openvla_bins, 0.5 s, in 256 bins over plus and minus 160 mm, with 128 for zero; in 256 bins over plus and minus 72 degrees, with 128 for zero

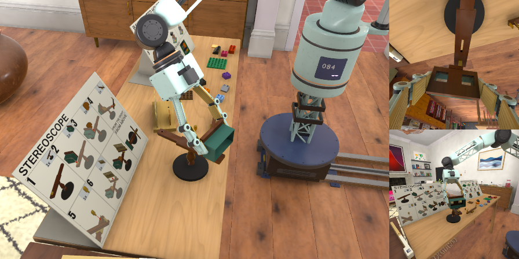R 52 21 919, 50 83 24, 59 -53 61, 109. Camera 822, 2 -75 -66

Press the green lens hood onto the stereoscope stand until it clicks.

132 133 142 126 124 125 141
